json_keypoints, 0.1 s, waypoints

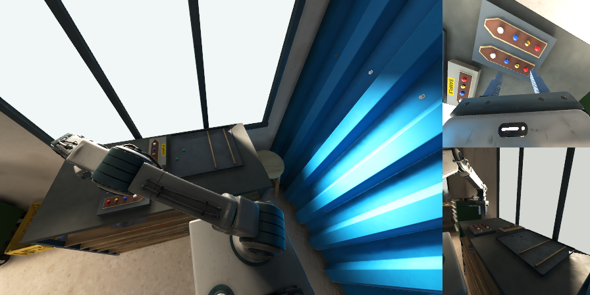R 448 563 157, 0 0 -100, -47 88 0, 60. Base. Camera -2 132 770, 62 -15 -77, -24 -97 0
{"arm": {"points": [448.5, 563.1, 276.7, 467.1, 527.6, 156.7, 429.3, 598.5, 156.8]}, "base": [0.0, 0.0, 0.000]}

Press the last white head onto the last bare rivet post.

{"done": true}
